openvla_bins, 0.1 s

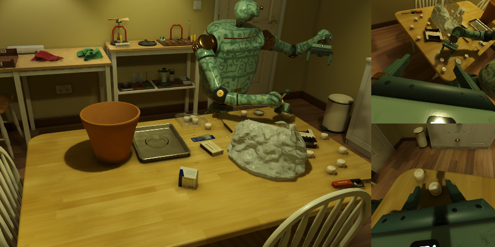R 594 -78 1961, 55 24 80, 73 33 -60, 63. L 796 -373 1980, -37 83 -42, -91 -22 36, 110. Base. Camera 810, 4 -90 -43

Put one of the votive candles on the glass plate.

130 131 132 128 128 128 145 128 128 128 128 128 128 255 128 128 128
